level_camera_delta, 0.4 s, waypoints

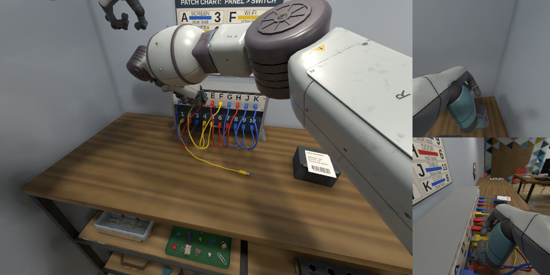R -46 282 668, 20 85 48, 93 -1 -37, 2, tips 25 40 134, 28 70 136, 9 55 79. L -259 14 696, 7 83 56, 100 -1 -10, 14, tips 24 -34 133, 26 -82 135, 9 -54 92. Base. Head -5 34. Camera 457, 0 56 83, 100 0 0

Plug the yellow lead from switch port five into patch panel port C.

R501500502500500500498t500506498i501494497m500500500 L500500501500500500501t500500500i499500500m500500500 B500500500 E500500
